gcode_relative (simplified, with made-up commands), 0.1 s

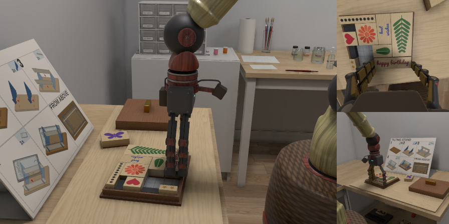R 429 97 839, 0 1 -100, -5 -100 -1, 107. Camera 388 786 1216, 9 -93 -36, -99 -11 1

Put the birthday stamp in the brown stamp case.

G91 G1 X0.0 Y0.0 Z0.0 A0.0 B0.0 C0.0 S121.3
